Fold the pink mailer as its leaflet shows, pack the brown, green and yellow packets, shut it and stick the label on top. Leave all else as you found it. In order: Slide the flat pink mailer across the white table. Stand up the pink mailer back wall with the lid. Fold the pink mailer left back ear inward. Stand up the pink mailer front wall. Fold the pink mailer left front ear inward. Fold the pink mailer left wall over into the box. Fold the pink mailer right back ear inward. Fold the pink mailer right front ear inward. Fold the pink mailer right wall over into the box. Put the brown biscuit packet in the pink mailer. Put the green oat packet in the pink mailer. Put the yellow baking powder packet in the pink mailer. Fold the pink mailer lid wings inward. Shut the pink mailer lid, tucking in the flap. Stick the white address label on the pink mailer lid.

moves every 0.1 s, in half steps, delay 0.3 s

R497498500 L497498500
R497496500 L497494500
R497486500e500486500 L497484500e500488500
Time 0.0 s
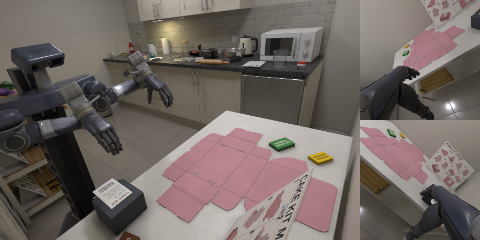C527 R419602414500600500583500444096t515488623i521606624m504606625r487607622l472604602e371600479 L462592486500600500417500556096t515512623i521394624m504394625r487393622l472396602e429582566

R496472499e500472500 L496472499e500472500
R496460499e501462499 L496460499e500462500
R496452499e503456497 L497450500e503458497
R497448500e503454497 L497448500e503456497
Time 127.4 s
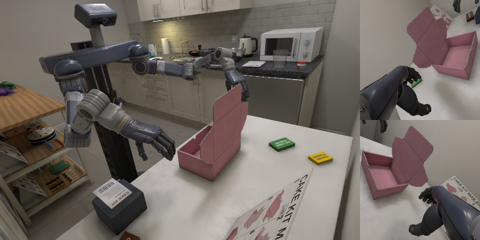C527 R473593377517599498598483490073t515503624i521590626m504591625r487591622l472592608e390591417 L556593474505598483475517595073t515497624i521410625m504409625r488409622l472407608e509577566

B524500500
B512500500
hold
hold
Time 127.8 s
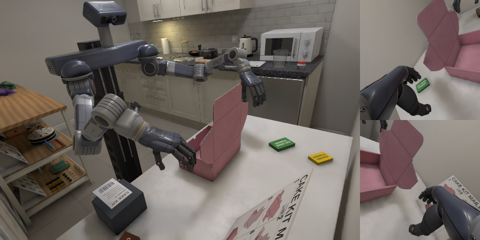C527 R487593366517599498598483490073t515503624i521590626m504591625r487591622l472592608e403591406 L570593463504599483475517595073t515497624i521410625m504409625r488409622l472407608e522577555

hold
hold
hold
hold
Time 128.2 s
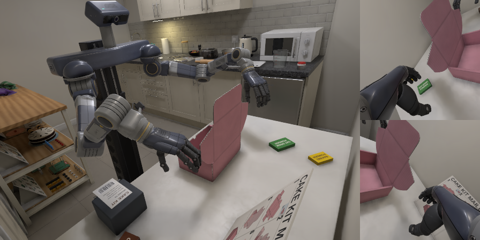C527 R488592364517598498598483490073t515503624i521590626m504591625r487591622l472592608e405591404 L572592461505598483475517595073t515497624i521410625m504409625r488409622l472407608e524577554

hold
hold
hold
R494500497i500501500r500501500l500501500
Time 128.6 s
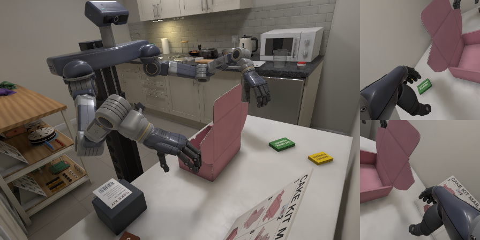C527 R489593364517599499598483490073t515503624i521590626m504591625r487591622l472592608e406591404 L572593461504599483475517595073t515497624i521410625m504409625r488409622l472407608e524577553

R468508475496506504500t500499500i500502500m500502500r500502500l500502499
R441516454492514509500
R427518446490516507500
R426518445490516507500
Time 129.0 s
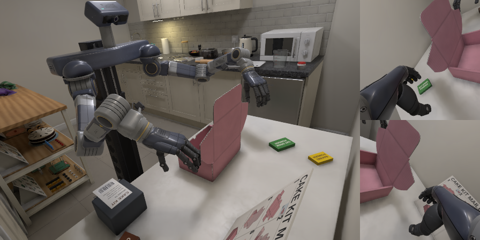C527 R489593364517599498598483490073t515503624i521591626m504591625r487591622l472593608e406591404 L572593461505598483475517595073t515497624i521410625m504409625r488409622l472407608e524577553

R428518445489516509500
R431520445490516510500
R430520443490516510500
R430518443490516510500
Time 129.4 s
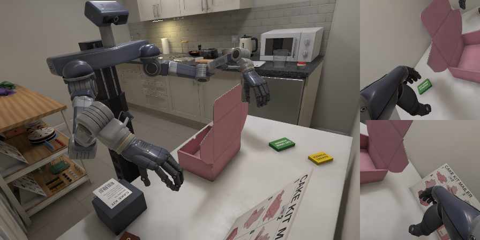C527 R474597352511599490597487480076t515502624i521592626m504592625r487592622l473591608e398594403 L572593461505598483475517595073t515497624i521410625m504409625r488409622l472407608e524577553

R428518445489516509500
R430518446489516509500e469500498
R440526453492514509500e473502499
R454536464493510507500e482508505
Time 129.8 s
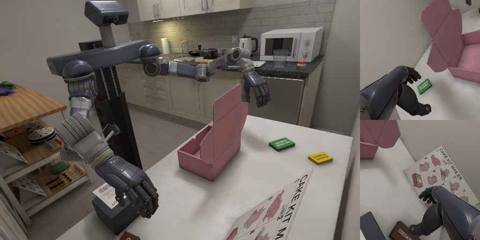C527 R458601338502598482595493469076t515502624i521592626m504592625r487592622l473591608e391595403 L572593461505598483475517595073t515497624i521410625m504409625r488409622l472407608e524577553

R474554478496506504500
R490560490
R496538499
hold
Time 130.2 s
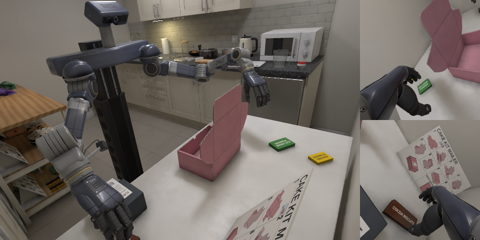C527 R445608327494597476591496460076t515502624i521592626m504592625r487592622l473591608e385596403 L572592461505598483475517595073t515497624i521410625m504409625r488409622l472407608e524577553

hold
hold
R499500501
hold
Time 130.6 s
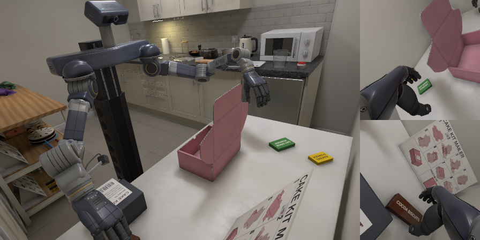C527 R444616326493597475591496459076t515502624i521592626m504592625r487592622l473591608e385599405 L572593461505598483475517595073t515497624i521410625m504409625r488409622l472407608e524577553

R500512500
R499532499499502499500
R499548496
R497552494500502500500
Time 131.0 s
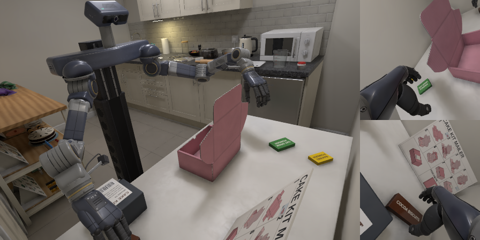C527 R444617326493597475591496459076t515502624i521592626m504592625r487592622l473591608e385599405 L572593461505598483475517595073t515497624i521410625m504409625r488409622l472407608e524577553

R497546494
R499536496
R499522499
R499508501
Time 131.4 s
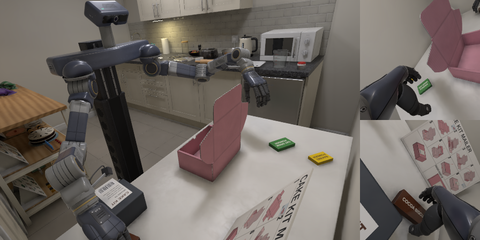C527 R443628324492597475590496457076t515502624i521592626m504592625r487592622l473591608e385603408 L572593461505598483475517595073t515497624i521410625m504409625r488409622l472407608e524577553

hold
hold
Rt500509500i500493500m500491500r500491500l499491501
Rt500513500i500489500m500488500r500488500l499487501
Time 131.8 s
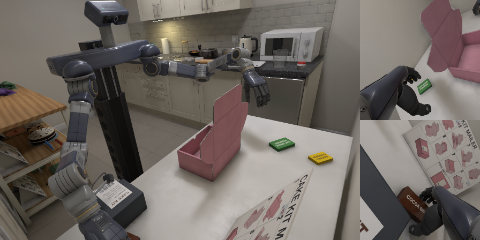C527 R443632324493597475590496457076t515502624i521592626m504592625r487592622l473591608e385604409 L572593461505598483475517595073t515497624i521410625m504409625r488409622l472407608e524577553

Rt500512500i500489500m500488500r500488500
Rt500511500i500489500m500488500r500489500l500497499
Rt500501500i500499500m501500500r500496500
Rt501508499i500497499m501500500r500497500l500499500
Rt501517497i500494499m500498499
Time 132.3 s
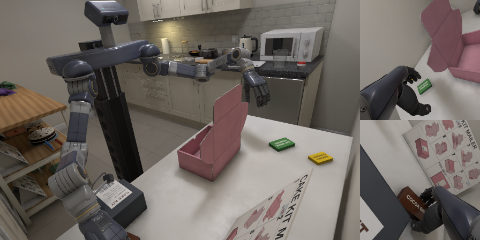C527 R443632324493597475590496457051t515514624i521581626m504580625r487580622l472579609e385604409 L572593461505598483475517595073t515497624i521410625m504409625r488409622l472407608e524577553

Rt501522496i500490499m500495499r501497499
Rt501519496r501496499
Rt501521496i500486498m500491499l500496500
hold
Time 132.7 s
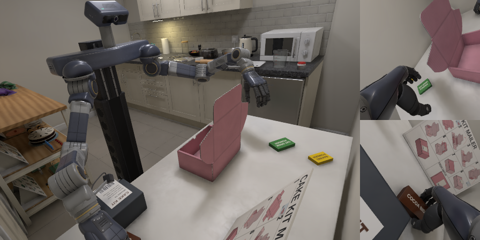C527 R443632324493597475590496457046t516518624i521578625m504579625r487578622l472578609e385604409 L572593461505598483475517595073t515497624i521410625m504409625r488409622l472407608e524577553

Rm500492499
Rt500522495
R499482504i499488498
R500454508
R502426510
R502410510500502500500
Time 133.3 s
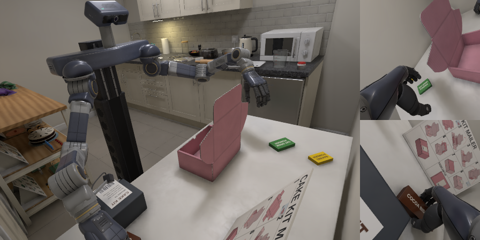C527 R443632324493597475590496457044t516518624i521577625m504577625r488577621l472574609e385604409 L572593461505598483475517595073t515497624i521410625m504409625r488409622l472407608e524577553

R504408515500504500500
R512420525500504500500e503472483
R523442542500504500500
R534466563500504500500
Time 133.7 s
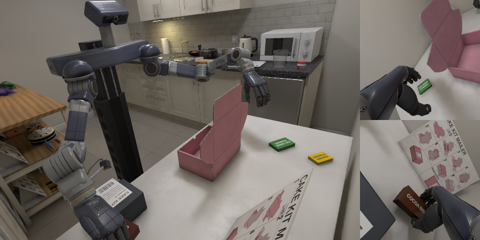C527 R444618325493597475590496457044t516518624i521577625m504577625r488577621l472574609e385600406 L572593461505598483475517595073t515497624i521410625m504409625r488409622l472407608e524577553

R542484577500504500500
R548492583501506501500
R549496584501506501500
R548496586500504500500
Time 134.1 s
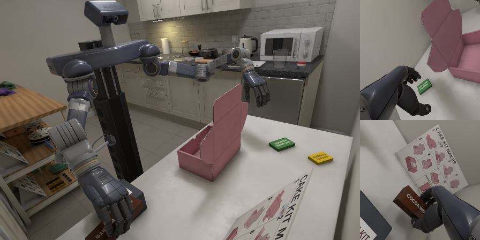C527 R449605334492596475589495454044t516518624i521577625m504577625r488577621l472574609e386598405 L572593461505598483475517595073t515497624i521410625m504409625r488409622l472407608e524577553

R548494586500504500500t499522495
R548494586500504500500e527508509
R549494584500504500500e530504507
R549496584501504501500e537502508
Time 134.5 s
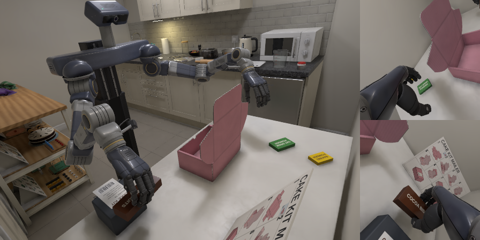C527 R460604353491596475587496451044t516518624i521577625m504577625r488577621l472574609e391604409 L572593461505599483475517595073t515497624i521410625m504409625r488409622l472407608e524577553

R551496583501504501500e543498511
R554498580500506500500e545496511
R558500578501506499500e548494511
R561502575501504499500
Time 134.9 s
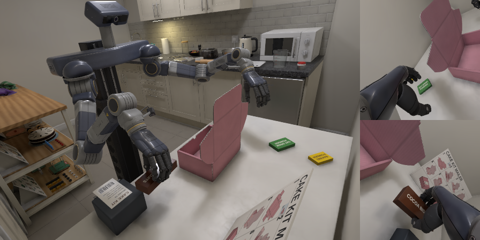C527 R472603374489596476585496447044t515518624i521577625m504577625r488577621l472574609e400605412 L572593461505598483475517595073t515497624i521410625m504409625r488409622l472407608e524577553

R563502573500504500500
R565504571500504500500
R566504570500504500500
R566504570500506500500
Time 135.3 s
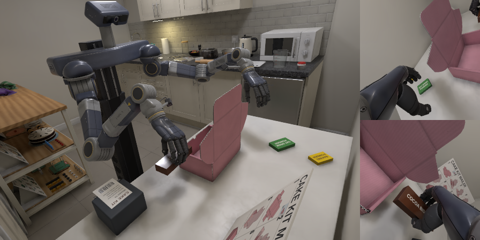C527 R484603389489597476583496444044t515518624i521577625m504577625r488577621l472574609e408604414 L572593461505598483475517595073t515497624i521410625m504409625r488409622l472407608e524577553

R565502571500506500500
R565504571500504500500e558472529
R566504570500504497500
R566504570500504497500
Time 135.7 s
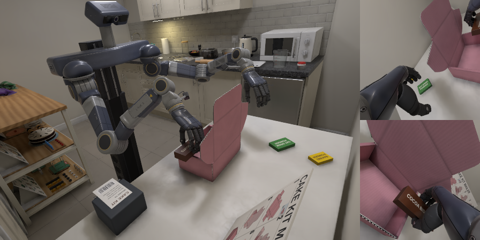C527 R499604405488597477580496441044t515518624i521577625m504577625r488577621l472574609e422601419 L572593461505598483475517595073t515497624i521410625m504409625r488409622l472407608e524577553

R548502554500504500500
R519498524
R500498503
hold
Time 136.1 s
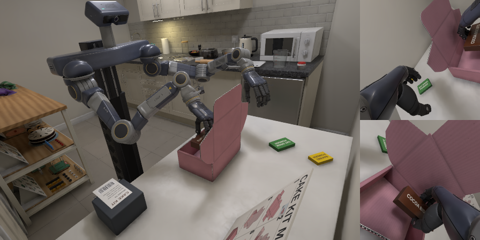C527 R516606422487596477578496438044t515518624i521577625m504577625r488577621l472574609e437594429 L572593461505598483475517595073t515497624i521410625m504409625r488409622l472407608e524577553

hold
hold
R499528501
R497556500
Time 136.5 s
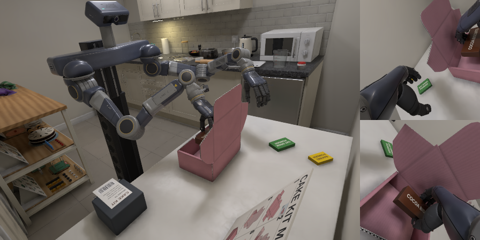C527 R517606424486596478578496437044t515518624i521577625m504577625r488577621l472574609e438593430 L572593461505598483475517595073t515497624i521410625m504409625r488409622l472407608e524577553

R496566499
R496566499
R496564499
R497558497
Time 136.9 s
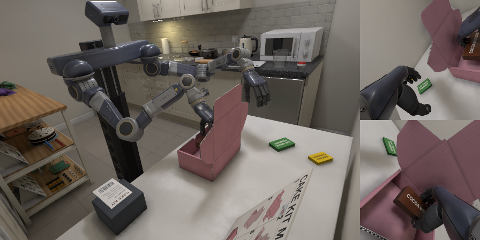C527 R517612424486596477578496437044t515518624i521577625m504577625r488577621l472574609e436597430 L572593461505598483475517595073t515497624i521410625m504409625r488409622l472407608e524577553

R496542499e487512499
R497526500t499517497i500491499m501494499r499498500
R497512500t499506500i500497500m500498500r500499500
Rt500499500i500501500m500501500r500501500l500501500
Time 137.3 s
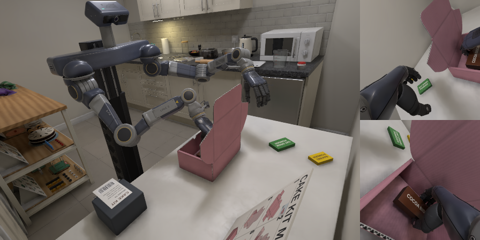C527 R517626423486596478578496437044t515518624i521577625m504577625r488577621l472574609e432603432 L572593461505598483475517595073t515497624i521410625m504409625r488409622l472407608e524577553

Rt500498500i500502500m500502500r501502500l500503500
Rt500498500i500504500m500504500r500504500l500504500
Rt500497500i500504500m500504500r500505500l500505500
Rt500492500i500507500m500507500r500507500l501510500
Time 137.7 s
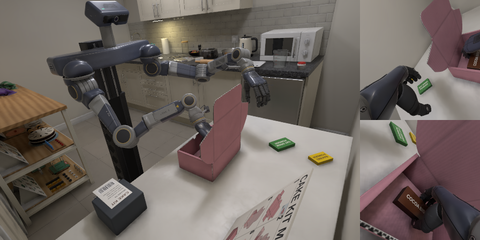C527 R517630423486596478578496437047t515516625i521578626m504578626r487578622l472574609e430604432 L572593461505598483475517595073t515497624i521410625m504409625r488409622l472407608e524577553

Ri500505500
hold
hold
Rr500501500l500502500
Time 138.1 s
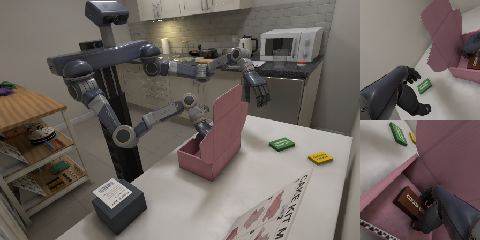C527 R517630423486596477578496437056t515512625i521583626m504583626r487583622l472581609e430604432 L572593461505598483475517595073t515497624i521410625m504409625r488409622l472407608e524577553

hold
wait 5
R499458499
R497416497
R496400499
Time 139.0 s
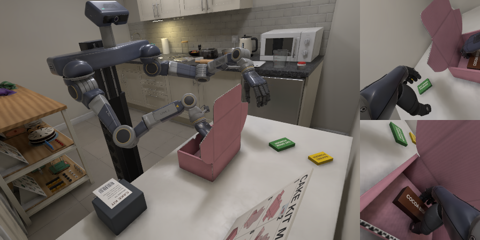C527 R517630423486596477578496437065t515507624i521586626m504586626r487587622l473589609e430604432 L572593461505598483475517595073t515497624i521410625m504409625r488409622l472407608e524577553

R490408499
R470430488501498499500
R447456474503496494500
R427478463504494493500e447524463
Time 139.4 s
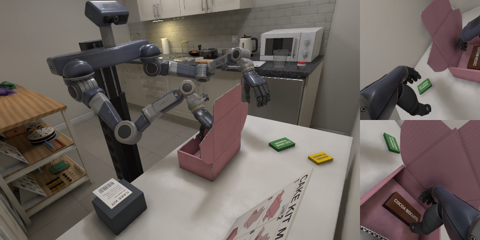C527 R517613423487597477578496437065t515507624i521586626m504587626r487587622l473589609e434599430 L572593461505598483475517595073t515497624i521410625m504409625r488409622l472407608e524577553

R413490458504494496500
R410494458504494496500
R410494458504494493500
R412494456504494493500
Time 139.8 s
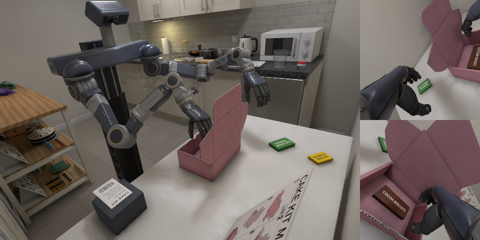C527 R505605417491597479580494440065t515507624i521586626m504587626r487587622l473589609e429599424 L572593461504598483475517595073t515497624i521410625m504409625r488409622l472407608e524577553

R412494456504492496500
R412496456504492496500
R410496458504494493500e429526501
R412494459504494493500
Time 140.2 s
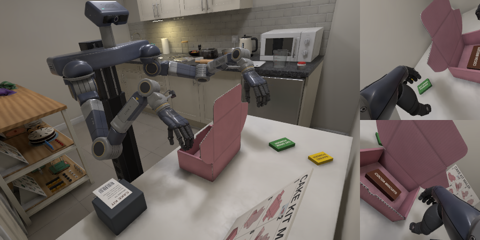C527 R485604407498598482582492444065t515507624i521586626m504587626r487587622l473589609e412609420 L572593461504598483475517595073t515497624i521410625m504409625r488409622l472407608e524577553

R412494456504494496500
R412494456504494496500
R413494458504494493500
R412494459504492493500
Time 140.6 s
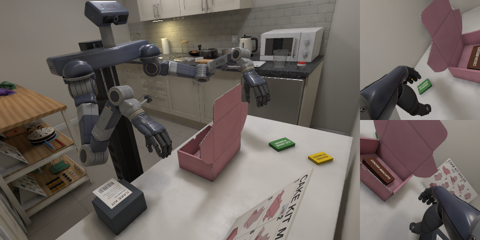C527 R466603398504599485585489448065t515507624i521586626m504587626r487587622l473589609e396615421 L572593461505598483475517595073t515497624i521410625m504409625r488409622l472407608e524577553

R412494459504492496500
R413494458504494496500
R412496456504494493500
R412496456504494493500
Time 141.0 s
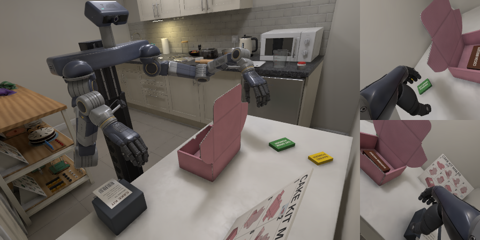C527 R447601388510599488587486453065t515507624i521586626m504587626r487587622l473589609e385619424 L572593461505598483475517595073t515497624i521410625m504409625r488409622l472407608e524577553

R417496462504494496500
R450496477503496497500
R484496493
R499498501
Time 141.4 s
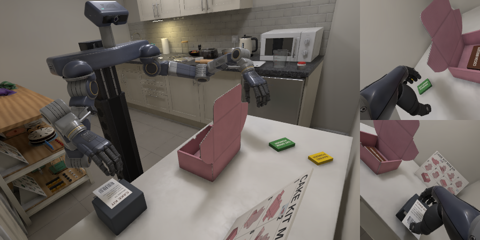C527 R428601378515599492588483457065t515507624i521586626m504587626r487587622l473589609e377620426 L572593461505598483475517595073t515497624i521410625m504409625r488409622l472407608e524577553

hold
hold
hold
R500500503
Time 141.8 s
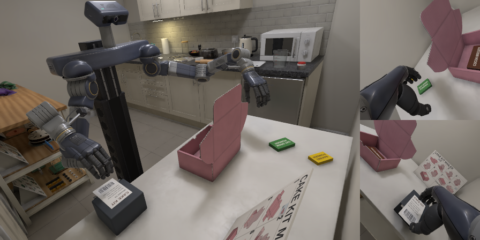C527 R424600376516598493589483458065t515507624i521586626m504587626r487587622l473589609e375619425 L572593461505598483475517595073t515497624i521410625m504409625r488409622l472407608e524577553

hold
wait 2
B503500500
B511500500
B522500500
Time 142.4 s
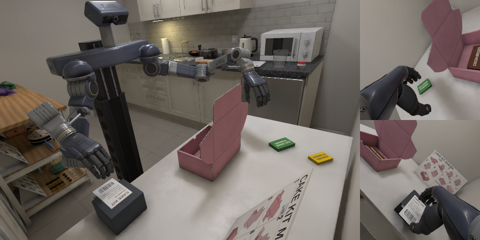C527 R424600377516598493589483457065t515507624i521586626m504587626r487587622l473589609e375619425 L572593461505598483475517595073t515497624i521410625m504409625r488409622l472407608e524577553

B533500500
B542500500
B547500499
B548500499
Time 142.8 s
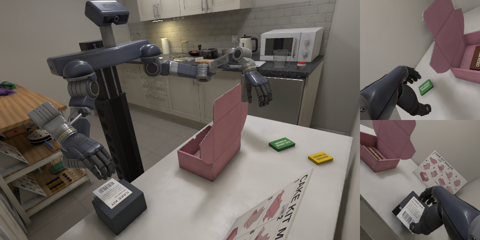C527 R427600374516598492589482457065t515507624i521586626m504587626r487587622l473589609e379619422 L575592459505598483475518595073t515497624i521410625m504409625r488409622l472407608e528577550

B547500500
B543500500
B535500500
B526500500
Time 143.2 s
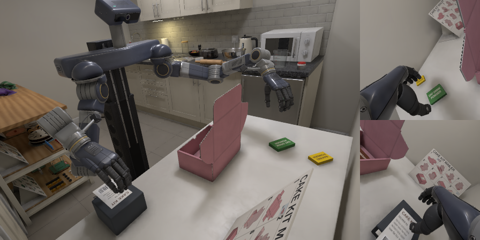C527 R443601360515599493589483457065t515507624i521586626m504587626r487587622l473589609e394619409 L591593444504599483475517595073t515497624i521410625m504409625r488409622l472407608e543577536

B515500500
hold
hold
hold
